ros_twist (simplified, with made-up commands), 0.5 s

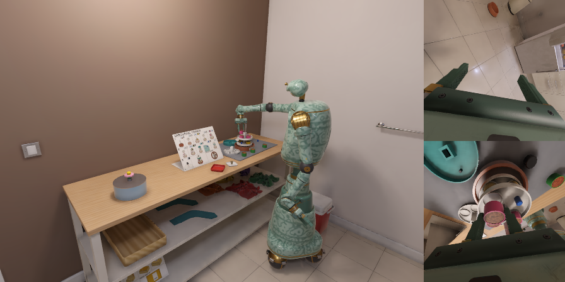R 546 -341 1036, -16 30 -94, -89 -45 0, 42. L -77 326 589, -75 26 -60, -18 80 57, 110. Base. Camera 128 1799 1621, 31 -90 -30, -95 -32 0

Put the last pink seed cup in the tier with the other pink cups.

right_twist: {linear: {x: 0.001, y: 0.002, z: -0.028}, angular: {x: 0.00, y: 0.00, z: 0.02}}
right_gripper: {position: 0.039}
left_twist: {linear: {x: 0.000, y: 0.000, z: 0.000}, angular: {x: 0.00, y: 0.00, z: 0.00}}
left_gripper: {position: 0.110}
cmd_vel: {linear: {x: 0.000, y: 0.000}, angular: {z: 0.000}}
